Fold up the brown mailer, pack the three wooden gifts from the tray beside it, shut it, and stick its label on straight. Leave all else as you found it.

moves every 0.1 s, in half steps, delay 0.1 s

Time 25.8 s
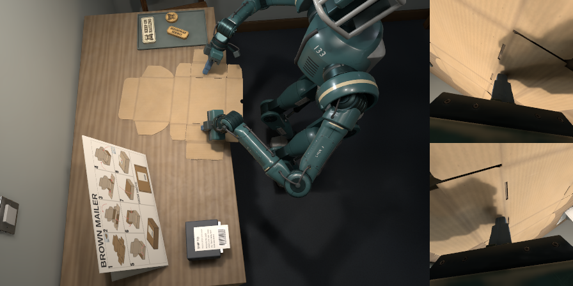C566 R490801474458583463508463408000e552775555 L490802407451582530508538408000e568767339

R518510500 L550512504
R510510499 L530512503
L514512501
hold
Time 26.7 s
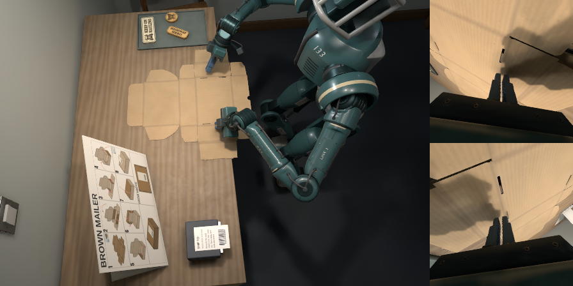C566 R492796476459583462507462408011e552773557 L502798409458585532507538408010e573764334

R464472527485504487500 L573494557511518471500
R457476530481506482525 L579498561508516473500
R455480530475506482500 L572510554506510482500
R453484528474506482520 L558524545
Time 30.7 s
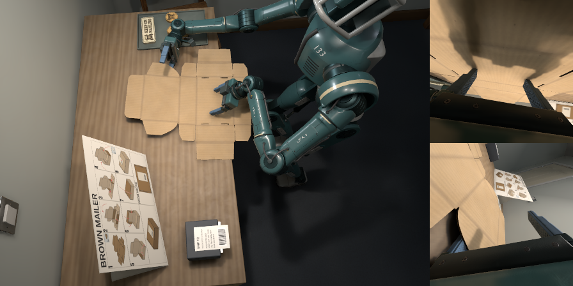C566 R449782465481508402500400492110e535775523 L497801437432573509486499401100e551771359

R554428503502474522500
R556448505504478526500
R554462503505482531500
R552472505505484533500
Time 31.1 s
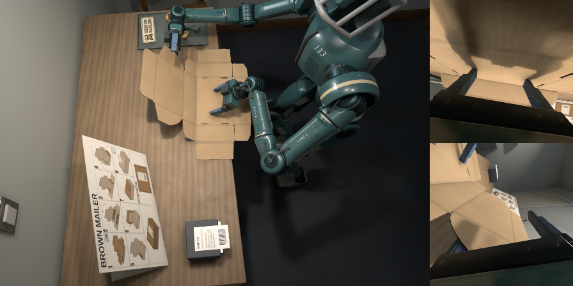C566 R461766465500508400519402492110e535774529 L497801437430571509486499401100e552771359

R552478505503484532500
R554484505503486532500
R556490505503488534500
R556496507503488534500
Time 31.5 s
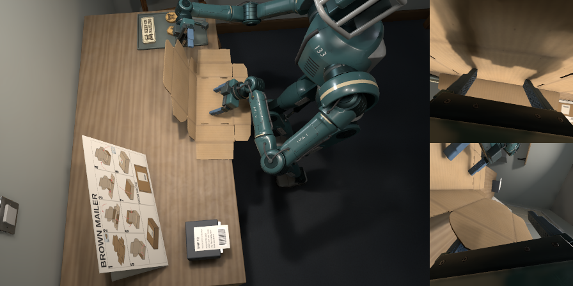C566 R476760465509514401547412492110e541779535 L497801437430570509486499401100e552771359

R560500507503490534500
R562506505503492534500
R562512505505492533500
R560518507505492533500
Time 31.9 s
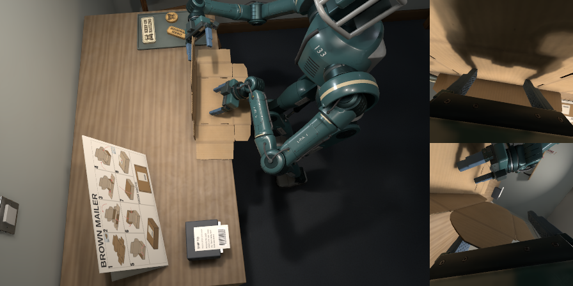C566 R488760466511518402567426494110e547783539 L497801437430570509486499401100e552771359

R560522507505492535500
R558528507505492535500
R556532507507492535500
R550538506507492535500
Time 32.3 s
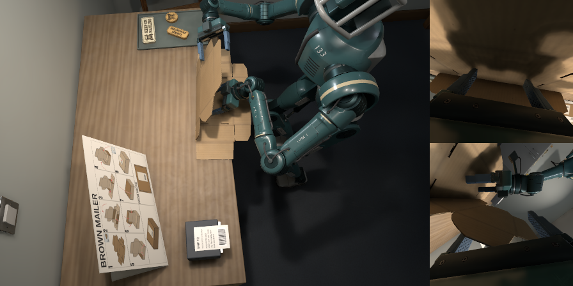C566 R502765467511525404585447496110e557788545 L497801437430570509486499401100e552771359

R544538506507492531500e544510524
R526526504504494518500e526504518
R502508500502498502500
R478488498497502486500
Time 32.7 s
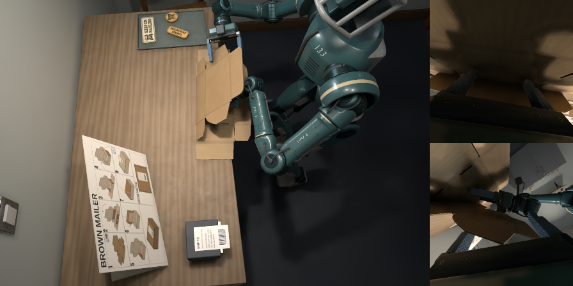C566 R512771468510531406595468500110e566791549 L497801437430570509486499401100e552771359

R460474497494506473500
R450470494495506467500
R446472493495506467500
R444476497495506467500
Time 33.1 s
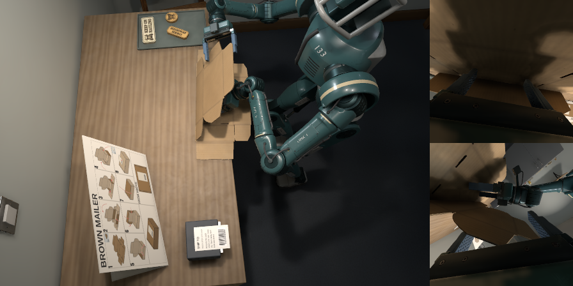C566 R505766468511527404588453497110e559788547 L497801437430570509486499401100e552771359

R444480503495506467500
R441484509495508467500
R439488513497508468500
R436494515497506468500
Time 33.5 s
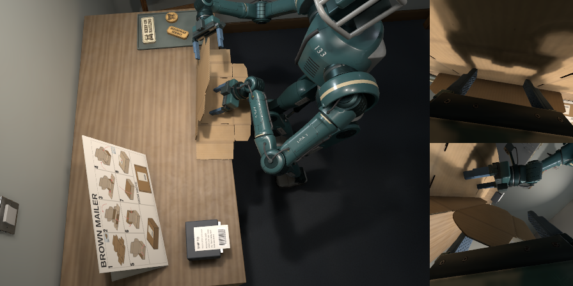C566 R494761468512521403574433495110e551784543 L497801437430570509486499401100e552771359

R438498515497506468500
R438502515497508468500
R444506515496508472500
R465506509498504482500
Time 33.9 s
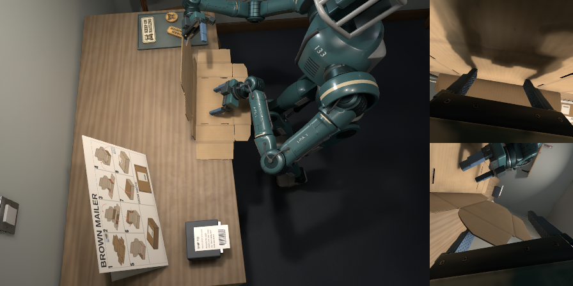C566 R479760472511515402553416493110e542778539 L497801437430570509486499401100e552771359

R486504503501502494500
hold
hold
hold
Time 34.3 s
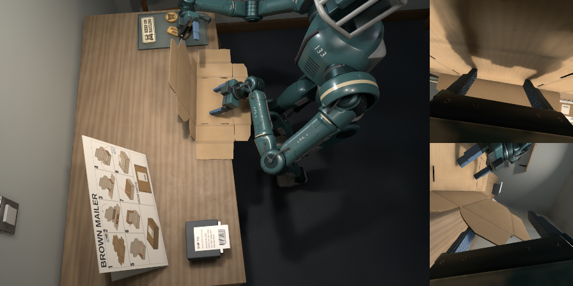C566 R476760473510514402549413493110e541777538 L497801437430570509486499401100e552771359

hold
R494506501
hold
R494504499
hold
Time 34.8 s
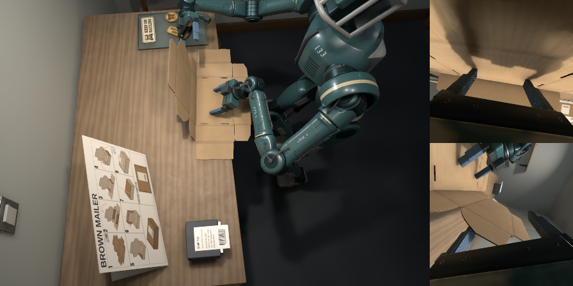C566 R476760473510514402549413492110e541777538 L497801437430570509486499401100e552771359

hold
R496504544500500500496 L500514500501500490485
R496504588500500498484 L500494500501498490471
R499504598 L500486498507490489500
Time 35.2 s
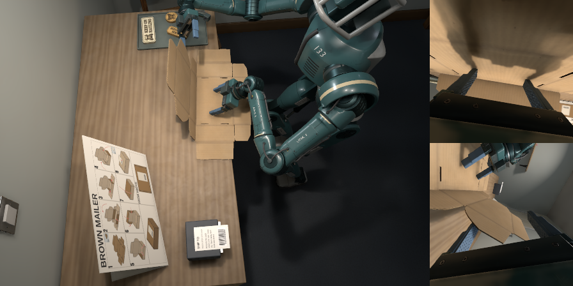C566 R475761480510514402549413492103e541776540 L497801437432572509487499401095e551771359

R507504583498502496482 L498484498513480485473
R519516558499510490500 L498492496516474481500
R533528537499514484481 L496496496516472481486
R542532526498518482500 L496496496516470481500
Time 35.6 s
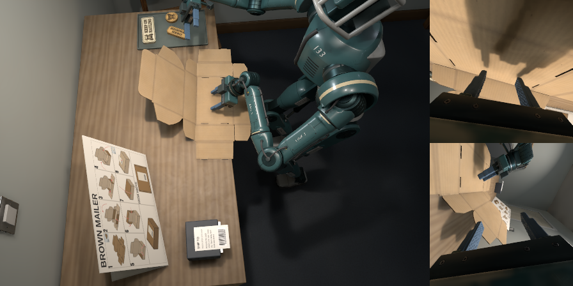C566 R478763495506513401543410491077e546776548 L497799437439579506503510401059e550771362

R546534520498520480481e581534541 L498496496516470481496
R551538518498520478500e587530542 L498498496514470483500
R555540515496520478481e593526536 L498500498516470483496
R559542511496520480500 L498500496516470481500
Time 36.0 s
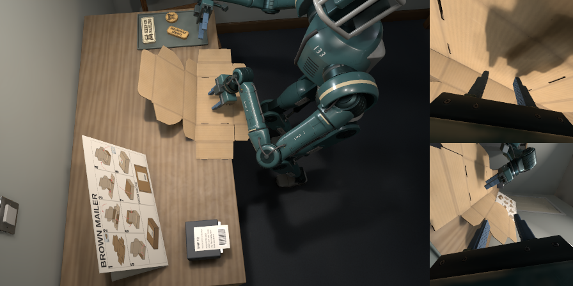C566 R489771499493512401526404487049e564784557 L496798436449586503527519406050e549773366

R566542508496520482481 L496498496516472481497
R578542501495518484500 L496498496516472483500e495502512
R585540491495516486484 L498498496516470483497
R590538480497514488500 L496498498516470481500
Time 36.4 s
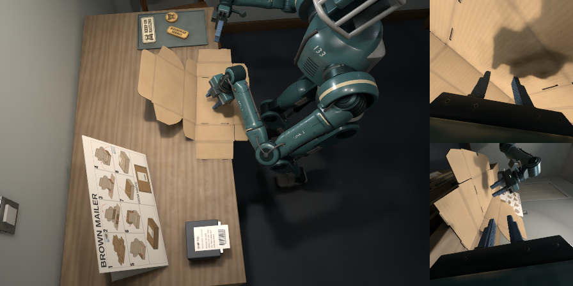C566 R505780500480510403511401488021e587788562 L495798435461592504551525417044e548774369

R589536474497512490491 L496500498516472481500
R589536468495512492500 L498500496516470483500
R586538461495512492494 L498500496516470483495
R578542453495512492500 L496500496516470481500e494490497
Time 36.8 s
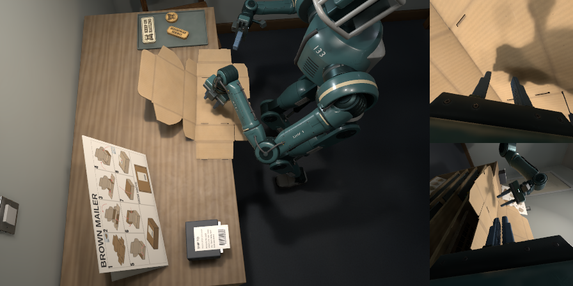C566 R525787493470508405503400491002e612790560 L495797434473596508571525435040e548776372

R567550446497514492500 L496500498516472481500e491482491
R552562438499516494500 L496500496516470483500e493482487
R534568435498518496500 L498500496516470483496e497488490
R524570432500520498500 L496498496516472481500
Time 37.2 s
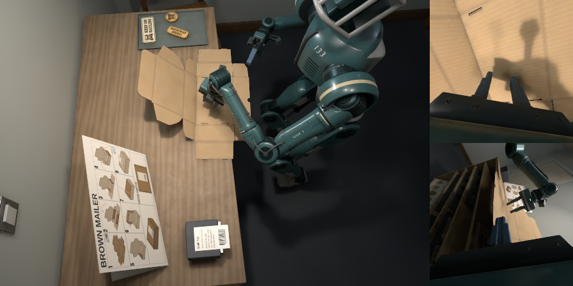C566 R537799480459507409497400494000e632789549 L494797433484598514587521456035e546773371

R521568426502520498500 L496498498516472481500
R513558419502514500500 L498500496516470483500
R500544414502508500500 L498500496516470483496e505504494
R469526417500504500500 L496500496516472481500
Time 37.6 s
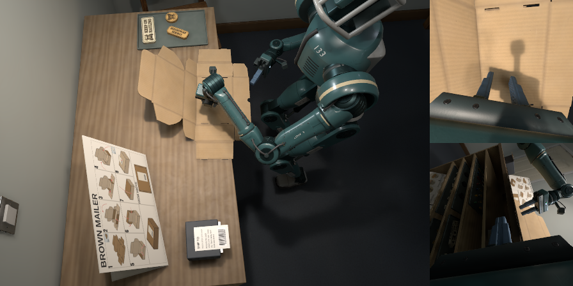C566 R541812463448507415496400494000e641792532 L494797433493597524597512479031e547774371

R446508429 L496502496516472483500
R459474460504500496500 L498516498513476487500
R487444487508498495500 L498532498509484491500
R502434496513490491500 L500540500505492494500
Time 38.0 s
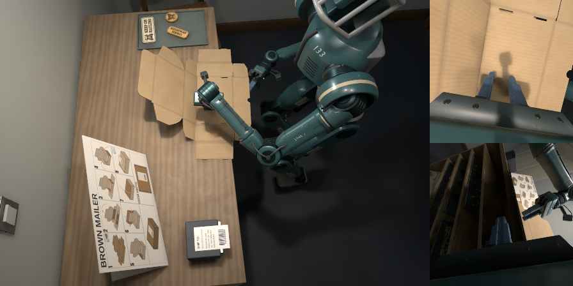C566 R533810451447509416495400492000e632799525 L493799432499594533600502499031e549776371

R501440494517482487500e459516508 L498542500
R490450497520478482500e436526498 L500530500
R478458500518480477500e414532496 L500528500
R472464502515486471500
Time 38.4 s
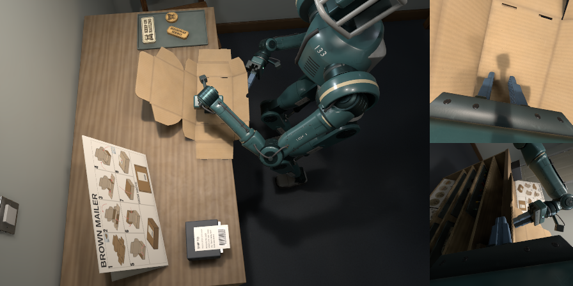C566 R533798450460526412486403478000e624802528 L493803432499594535600500501031e550778371

R472472500513490467500 L500528500
R470476497511494465500
R470480497511496463500
R470484497509500465500
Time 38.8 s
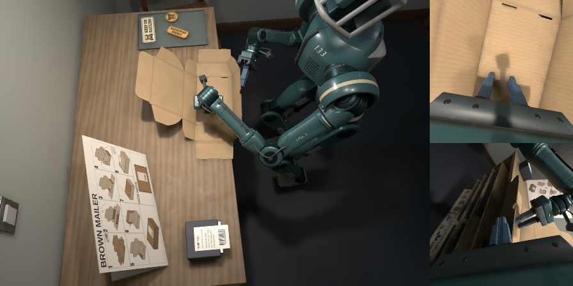C566 R527793451474543414465412467000e603807526 L493803432499594535600500501031e550778371

R470488497511502465500
R470492495513504465500
R468494495513506465500
R468496495513508467500
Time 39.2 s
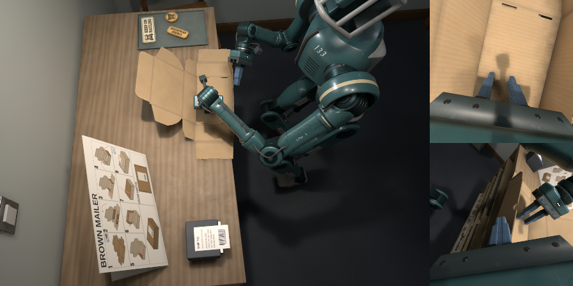C566 R522791451484558420443429459000e584807523 L493803432499594535600500501031e550778371

R466498493515508469500
R462502493517508471500e426474494
R459508492521508472500e420464515
R451524492524508476500e422460515
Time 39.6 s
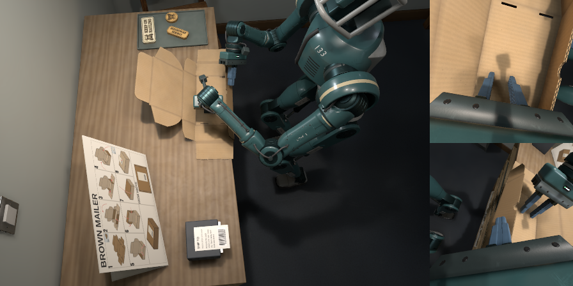C566 R514791451496573432424453455000e564800521 L493803432499594535600501502030e550778371

R453532490522506482500e437464513
R486508497502502496500e477482528
R516490505485500511500e525508536
R532484505476496520500
